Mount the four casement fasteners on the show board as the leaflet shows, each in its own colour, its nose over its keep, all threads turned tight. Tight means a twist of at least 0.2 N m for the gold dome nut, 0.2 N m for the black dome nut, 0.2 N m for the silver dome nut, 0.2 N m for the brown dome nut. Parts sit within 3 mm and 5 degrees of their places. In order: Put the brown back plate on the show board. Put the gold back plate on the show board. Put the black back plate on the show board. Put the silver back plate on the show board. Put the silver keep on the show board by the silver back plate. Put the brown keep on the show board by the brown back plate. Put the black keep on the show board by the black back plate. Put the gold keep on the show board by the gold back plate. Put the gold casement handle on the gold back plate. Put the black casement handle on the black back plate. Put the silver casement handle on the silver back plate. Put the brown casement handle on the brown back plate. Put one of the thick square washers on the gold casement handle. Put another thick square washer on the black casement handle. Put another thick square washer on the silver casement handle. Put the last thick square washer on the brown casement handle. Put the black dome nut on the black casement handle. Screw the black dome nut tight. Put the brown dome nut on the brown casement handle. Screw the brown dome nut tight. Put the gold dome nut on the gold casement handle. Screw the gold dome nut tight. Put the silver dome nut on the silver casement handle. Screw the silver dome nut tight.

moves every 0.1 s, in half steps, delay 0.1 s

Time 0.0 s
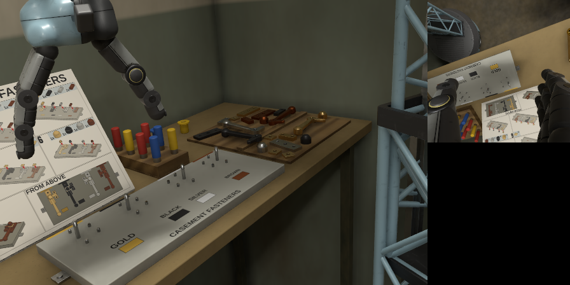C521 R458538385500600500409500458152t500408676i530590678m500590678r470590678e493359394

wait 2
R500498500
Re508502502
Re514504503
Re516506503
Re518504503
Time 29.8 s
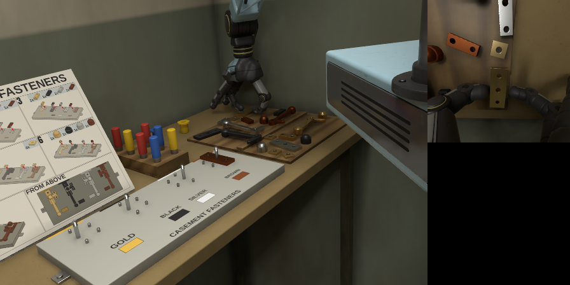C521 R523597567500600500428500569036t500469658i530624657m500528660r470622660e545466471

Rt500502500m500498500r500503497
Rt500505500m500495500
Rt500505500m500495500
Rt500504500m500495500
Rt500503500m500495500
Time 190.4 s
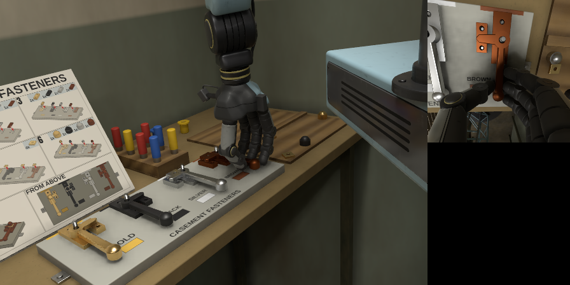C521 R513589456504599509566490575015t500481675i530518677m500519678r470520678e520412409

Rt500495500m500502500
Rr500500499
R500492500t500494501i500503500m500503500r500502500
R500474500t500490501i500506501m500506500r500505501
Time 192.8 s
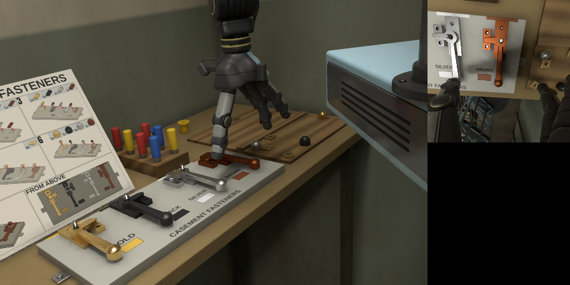C521 R513575456500600500566500575152t500408677i530624657m500590679r470624657e529403406

R502496502t500504499m500496499
R502494504t500507500m500492500
R504494508t500509500m500491500
R505496510t500510500m500490500
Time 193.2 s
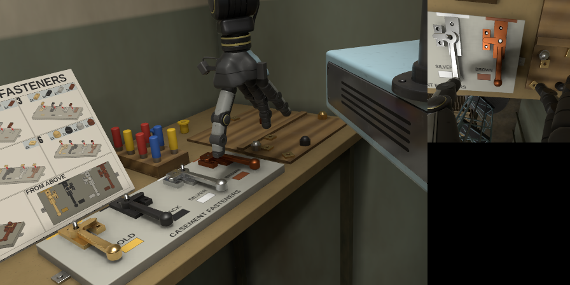C521 R514574457500600500566500575143t500415676i530624658m500582679r470625657e530402406

R507496512500498502500t500509499m500490499
R507496512t500508499m500490499
R509496515t500506500m500490500
R507498514t500506500m500490500
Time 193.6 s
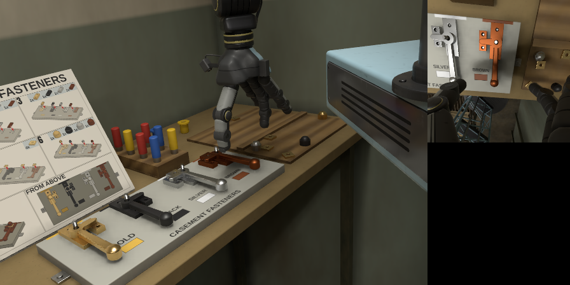C521 R515574460499600500565500576120t500425676i530624658m500568678r470625657e532402408

R509498517502500500500t500507500m500489500
R511498517t500508500m500489500
R511498519t500508499m500489500
R511498521t500509500m500489500
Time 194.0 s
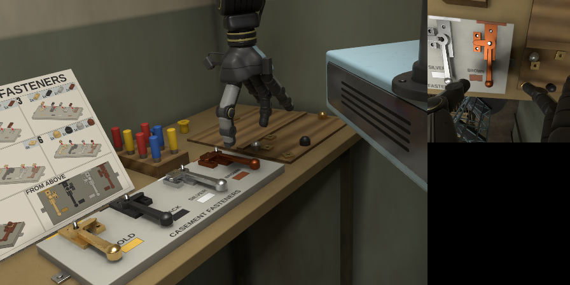C521 R517573463499600501565500576098t500433676i530624658m500555678r470625657e533402410

R511500523502500502500t500509500m500489496
R511498523t500509500m500488491
R513498523t500509500m500489486
R513498525t500509500m500490487
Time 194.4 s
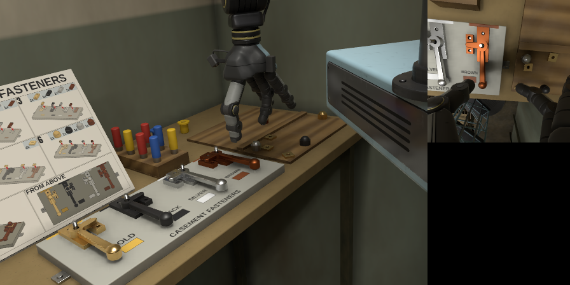C521 R519573468498600502565500576072t500443676i530624658m500539669r470625657e535402413

R515500525502500500500t500509498m500491491
R516500527t500510493m500490496
R516502527502498502500t500511488m500490499
R514502529t500511485m500495500
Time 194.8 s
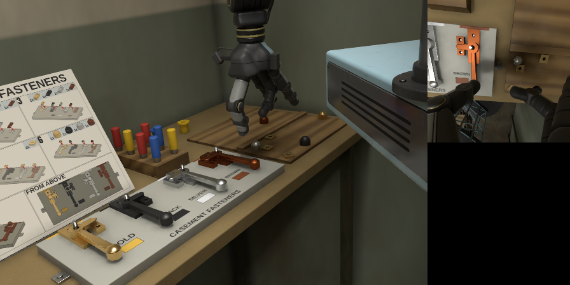C521 R522573473498600503564499576047t500456670i530624658m500527660r470625657e537403416

R514504529t500510488m500497500
R513506525502500500500t500509493
R513510523t500507498
R513510523502500502500t500506500m500499500
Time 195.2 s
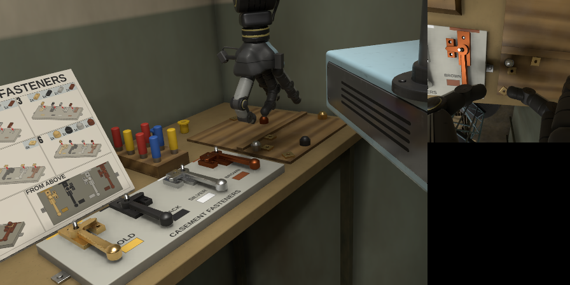C521 R524574479497600503564499577032t500468657i530624658m500524660r470625657e538405420

R513510523t500505501
R511512521t500503500m500499499
R509514517502500500500t500504499i500499501m500495498r500498502
R507516514t500502500i500501499m500500501r500500499
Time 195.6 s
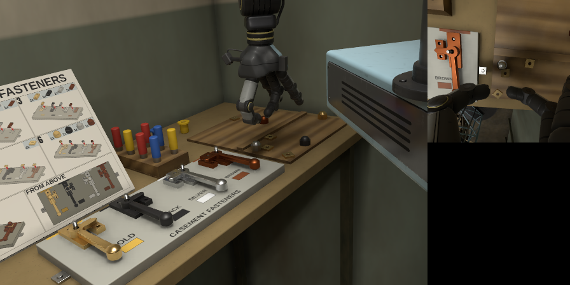C521 R527577483496600504564499577026t500473658i530624658m500522659r470624657e540407425

R507516512t500501500i500500499m500498500r500499500
R507516510502498502500i500501499m500502501r500502498
R505516508i500503497
R505516508i500503497r500505496
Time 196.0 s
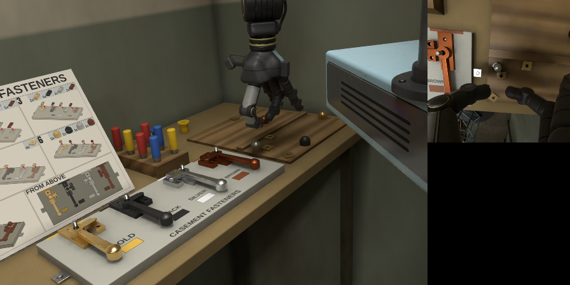C521 R528580485496600505563499577025t500474658i530622660m500522660r470622660e541409429

R502518506i500504496r500504496
R502518504r500502498
R504514504i500503497
R504512504
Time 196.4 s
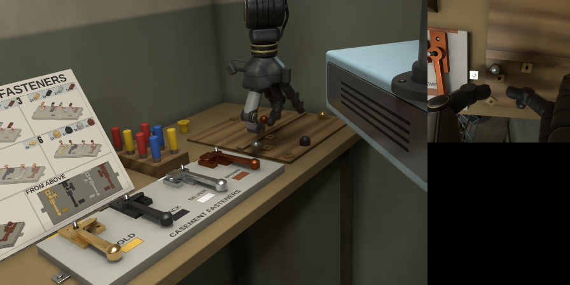C521 R528584486496600505563499577025t500474658i530621660m500523660r470625657e541411432

R502512502502500502500
R500512500i500503497
R500510500
R500510500i500503497
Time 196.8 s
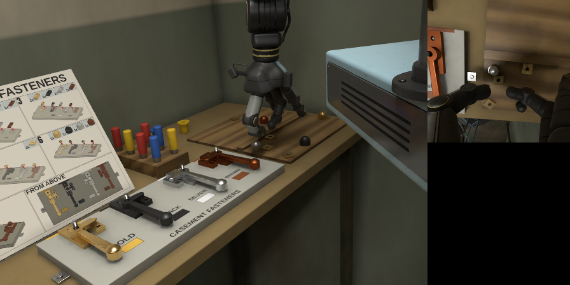C521 R529586487495600506563499577025t500474658i530619662m500523660r470625657e542413434

R500510500i500503497
R502508500i500503497
R502506500i500507494
R500506500
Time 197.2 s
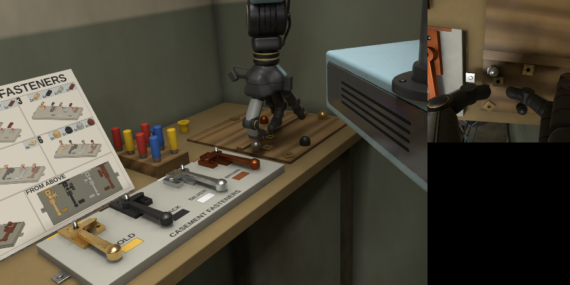C521 R529588487495600506563499577025t500474658i530618663m500523660r470625657e542414436

R500504500i500507493
R500502500i500503497
Ri500502498
Ri500503498
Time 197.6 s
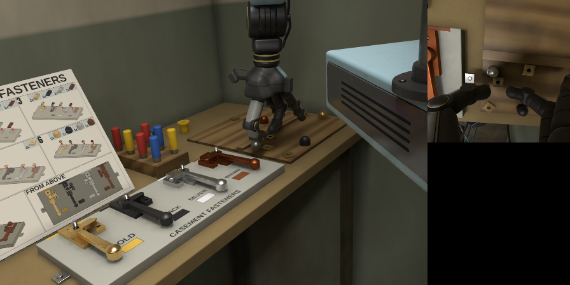C521 R529589487495600506563499577025t500474658i530622659m500523660r470625657e542414436

R500500500i500504496
Ri500502498
hold
hold
R502514500
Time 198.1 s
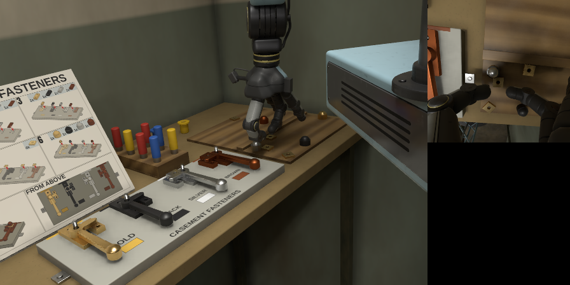C521 R529589487495600506563499577025t500474658i530625656m500523660r470625657e542414436

R502528500
R502536500
R500532500
R500522498
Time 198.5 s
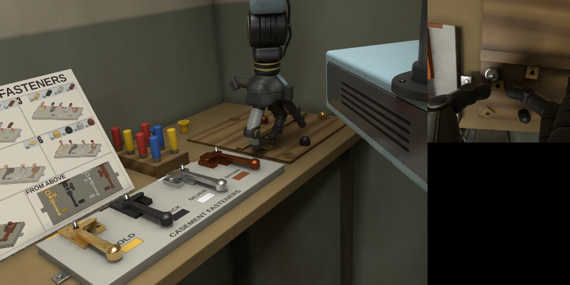C521 R529595487495600506563499577025t500474658i530625657m500523660r470625657e541419441

R500516498
hold
R500502500
hold
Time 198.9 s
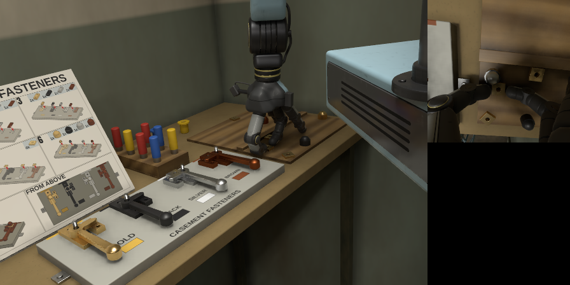C521 R529597487495600506563499577025t500474658i530625657m500523660r470625657e541420442

Rt500504500m500497500
Rt500505500m500495500
Rm500495500
Rt500504500m500495500
Rt500499500m500498499
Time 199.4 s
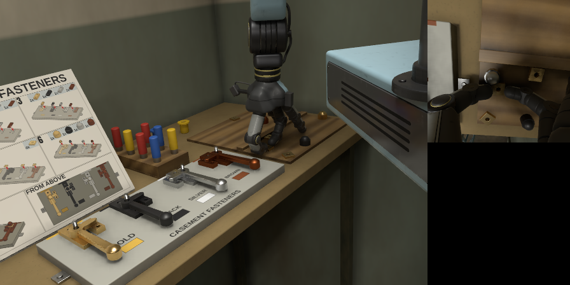C521 R529597487495600506563499577018t500478658i530625657m500519661r470625657e542420442

Rt500501499i500496504m500495497r500496503
Ri500493506r500493506
R500498500t500503498i500493506m500495498r500493506
R502496500t500503499m500496499r500493506
R502494500i500495504m500495499r500493505
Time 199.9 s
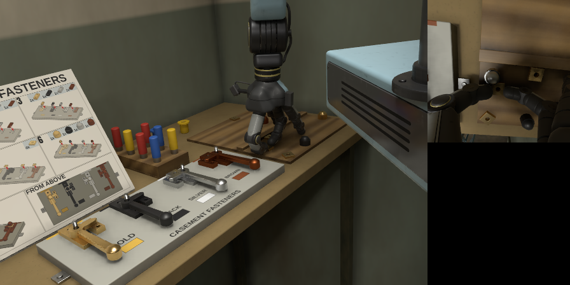C521 R529597487495600506563499577017t500478657i530619662m500518659r470619662e542420442

R500488500t500504498i500495504m500494498r500494504
R500482500t500505498i500494504m500493497r500494504
R500478500t500506498i500495503m500492497r500492505
R502478500t500506497i500495503m500491496r500492505
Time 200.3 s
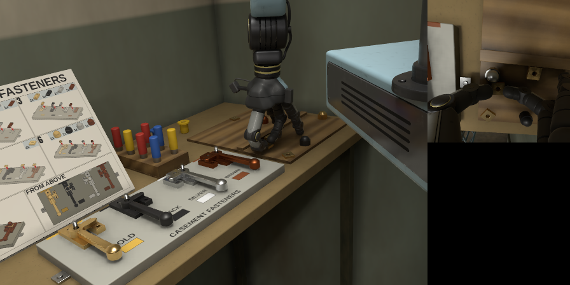C521 R529594487495600506563499577016t500478658i530612667m500518660r470611667e542417440

R500480500t500507497i500493505m500490495r500492505
R500484500i500492505m500489495r500492504
hold
Rr500494503
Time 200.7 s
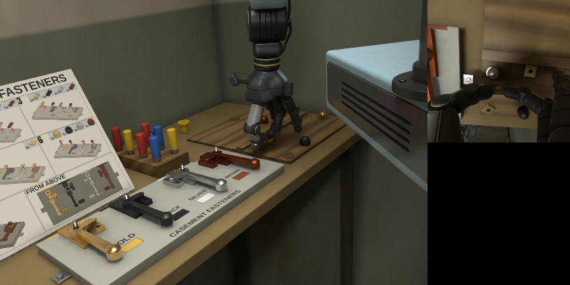C521 R529590487495600506563499577016t500478658i530604672m500518661r470601673e542415437

R500500500i500497502r500495502
Ri500496502
hold
R500490498500492500500i500499500
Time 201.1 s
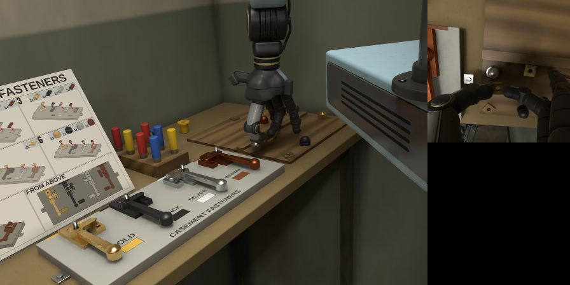C521 R529590487495600506563499577016t500478658i530599675m500518661r470595676e542415437

R496472494500480500500i500499500
R487456481500466500500i500498501
R472448460500452500500
R456454435500438498500i500497501
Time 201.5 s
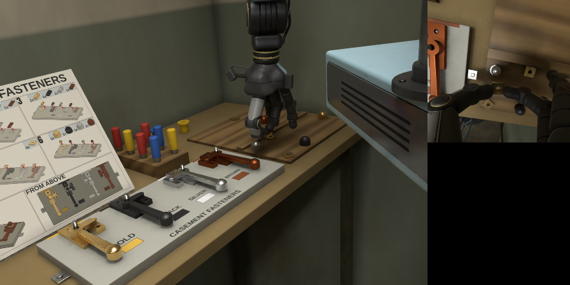C521 R527584484494600505549499587016t500478658i530597675m500518661r470595676e545409433

R443466414500428498500
R434482404498424498500
R432492402498422498500
R430498402498422500500
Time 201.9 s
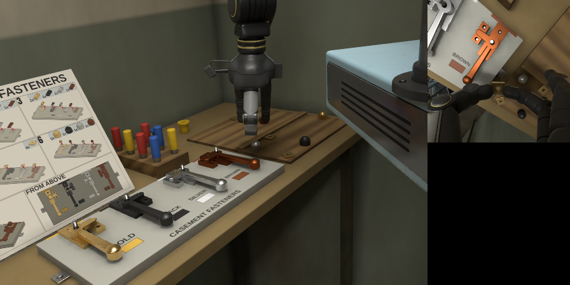C521 R515578467493600502501498600016t500478658i530595676m500518661r470595676e543403423

R428500401498420500500
R424500405498422500500
R419500409500422498500
R415500413500422500500
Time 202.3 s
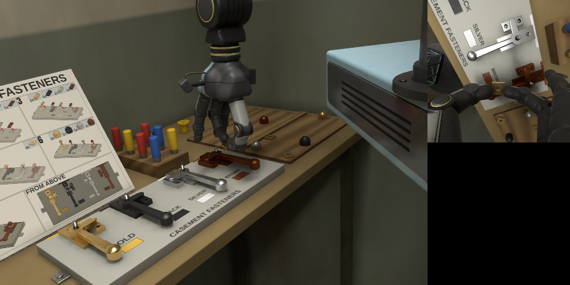C521 R500578447494600498447499585016t500478658i530595676m500518661r470595676e538403417

R413500417500420500500e458510465
R409498422500422500500e458512469
R404500424500422500500e456516473
R400500430500422500500e457522481
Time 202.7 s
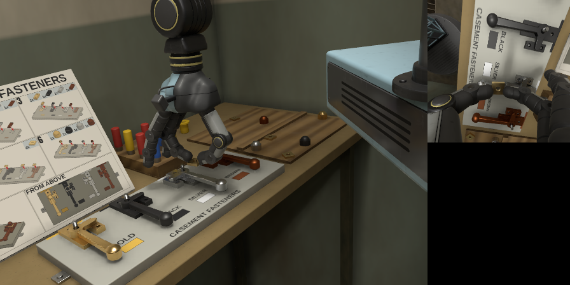C521 R482578430497600496410499543016t500478658i530595676m500518661r470595676e529405410

R400500434500422500500e459526485
R396498437502422500500e459530489
R394500437502422500500e458534493
R397502442500424502500e456538497
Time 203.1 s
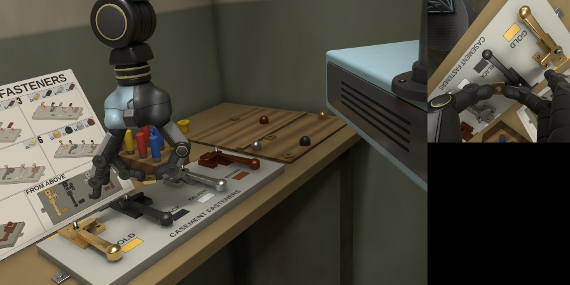C521 R461578417500600496401499488016t500478658i530595676m500518661r470595676e520412407

R401504444500428502500e456540497
R411506450500434502500
R424512457500444502500
R444516469500456502500
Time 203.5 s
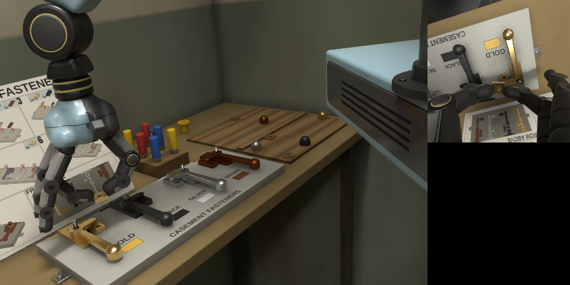C521 R442579406502600496419499442016t500478658i530595676m500518661r470595676e511420407

R463518480500468502500
R481516487500480502500
R492510496500490502500
hold
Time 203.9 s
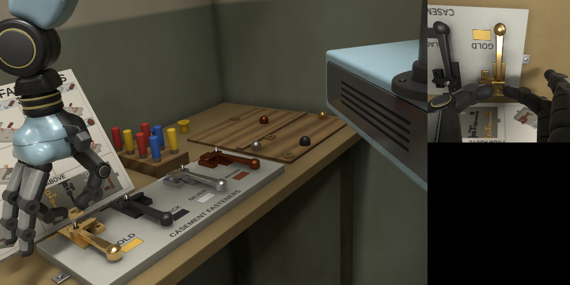C521 R435583402503600496433499426016t500478658i530595676m500518661r470595676e507425408

R502500500
hold
hold
hold
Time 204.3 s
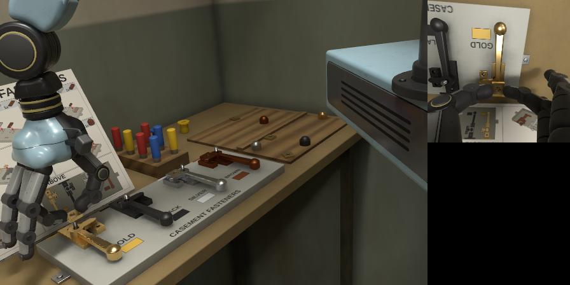C521 R435583402502600496433499426016t500478658i530595676m500518661r470595676e507425408

R500500502500500498500
R500502504496498494500
R498504504494498494500
R500506502
R500506500
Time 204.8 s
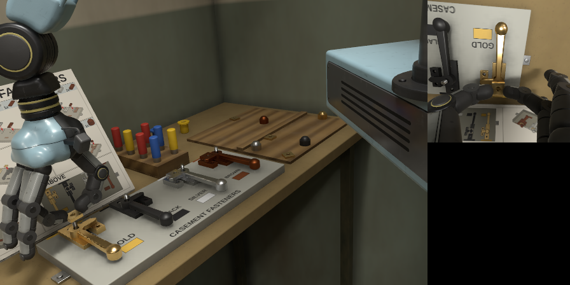C521 R435584402505600494434499425016t500478658i530595676m500518661r470595676e507427411

R502508498
R500512500
R500512500
R500512500
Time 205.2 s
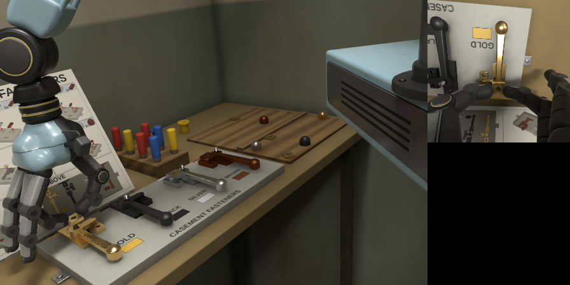C521 R435586402505600494434499425016t500478658i530595676m500518661r470595676e506429411

R502510500
R502512500
R500510498
hold
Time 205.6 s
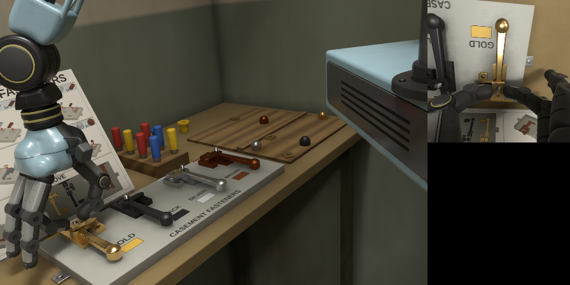C521 R435588402505600494434499425016t500478658i530595676m500518661r470595676e505430411

hold
R502500500
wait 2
Rt500504498m500494497
Rt500501500m500499500
Rt500499500m500501500
hold
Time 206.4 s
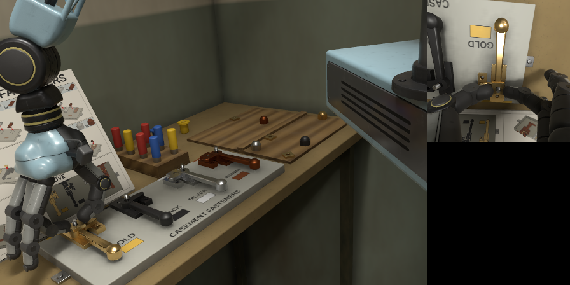C521 R435589402505600494434499425017t500477658i530595676m500518661r470595676e505430411

Rt500498500m500502500
Rt500498500m500502500
Rt500498500i500504498m500503500r500504498
Rt500500499i500516492r500517491
R502492502500498500500t500499500i500517491m500502500r500520489
R508472504500494500500t500498500i500516490m500503500r500516490
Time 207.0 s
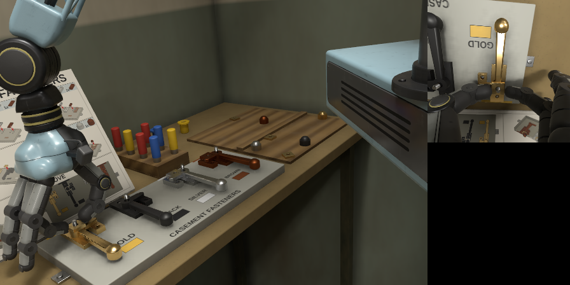C521 R435588402505600494434499425022t500476658i530608670m500521661r470609669e505430411

R523456513500490500500i500513491r500513490
R548454531500486502500t500499500i500512490r500510492
R573464551502482502500r500507494
R594478566502476502500i500505496r500504497
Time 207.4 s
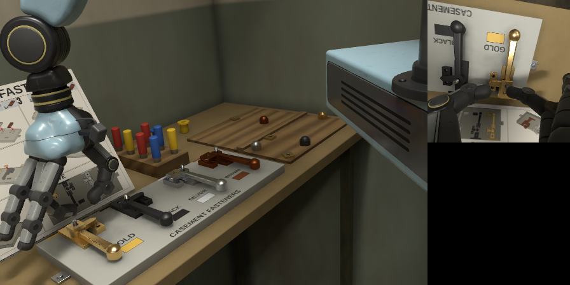C521 R444580408505600495442499419025t500475658i530622659m500524661r470622659e514422414

R606488571500474500500
R612496575500474500500
R612498575502474500500
R612498573502474500500
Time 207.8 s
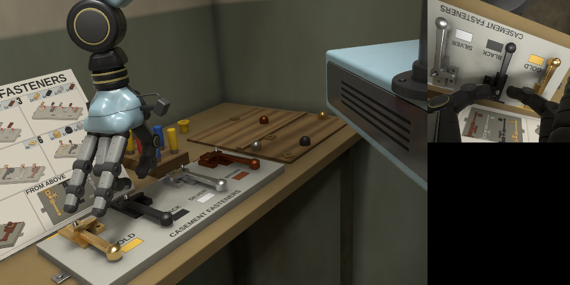C521 R466579423504600497458499409026t500474658i530625657m500524661r470624657e528414424

R612500573500474502500
R612500577500474502500
R614500575500474500500
R612498573502474500500
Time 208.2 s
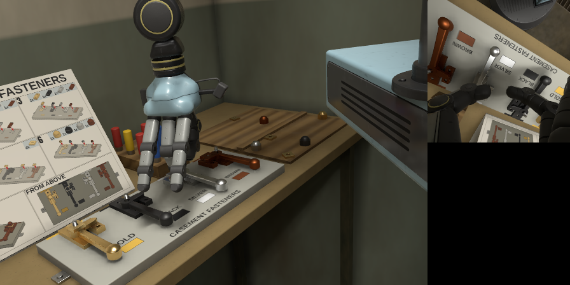C521 R488579438503600497476498403026t500474658i530625657m500524661r470624657e544410433

R612500575502474502500
R614500575500474502500
R614500575500474502500
R612500575500472502500
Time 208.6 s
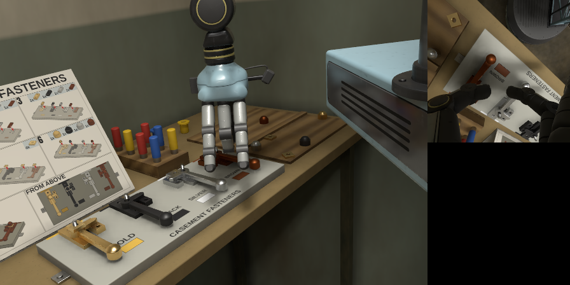C521 R511579453502600498495498400026t500474658i530625657m500524661r470624657e563407441

R608504573502474500500e584500529
R602512568500476500500e574506529
R587520557500480500500e564514530
R569530546500482502500e548522533
